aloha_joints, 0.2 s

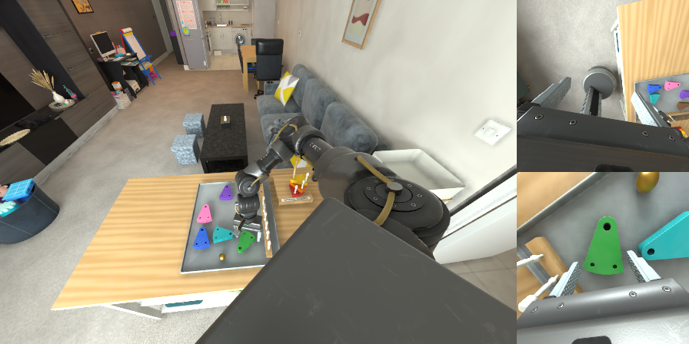R joints 74 41 -120 108 -49 -15 27, 375 -262 28, -9 14 -99, 83 56 0, 84. L joints 137 40 -125 120 -71 29 -170, 451 299 429, 0 0 -100, 44 -90 0, 110. Torso joints 916. Base. Head -45 45. Camera 108 -58 754, 50 -50 -71, -71 -71 0
[2.395, 0.696, -2.174, 2.089, -1.244, 0.513, -2.964, 1.00, 1.285, 0.723, -2.087, 1.889, -0.858, -0.259, 0.472, 0.76, 0.916, 0.000, 0.000, 0.000, -0.785, 0.784]

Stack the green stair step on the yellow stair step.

[2.395, 0.696, -2.174, 2.089, -1.244, 0.513, -2.964, 1.00, 1.270, 0.720, -2.087, 1.876, -0.846, -0.265, 0.460, 0.76, 0.916, 0.000, 0.000, -0.001, -0.784, 0.784]
